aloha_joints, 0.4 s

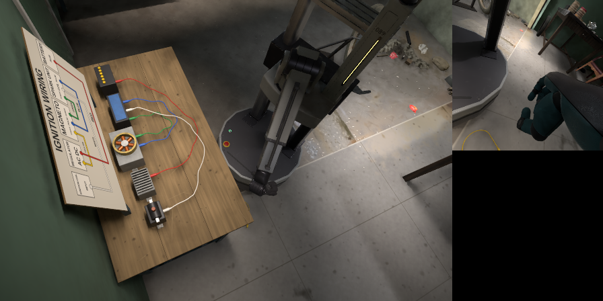R joints -26 50 125 29 -76 -132, 350 228 512, -4 -8 -100, -83 56 -1, 3, tips 17 33 104, 18 65 105, 6 36 86, -9 31 79, -18 32 70. Torso joints 596. Base. Camera 977 204 2019, -38 -18 -91, -66 74 14
[-0.454, 0.866, 0.125, 0.509, -1.332, -2.305, 0.03, 0.017, 0.033, 0.104, 0.018, 0.065, 0.105, 0.006, 0.036, 0.086, -0.009, 0.031, 0.079, -0.018, 0.032, 0.070, 0.596, 0.000, 0.000, 0.000]

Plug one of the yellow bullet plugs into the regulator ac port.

[-0.454, 0.873, 0.122, 0.509, -1.338, -2.301, 0.03, 0.017, 0.032, 0.104, 0.018, 0.064, 0.105, 0.006, 0.037, 0.087, -0.009, 0.031, 0.078, -0.018, 0.032, 0.071, 0.552, 0.000, 0.000, 0.000]
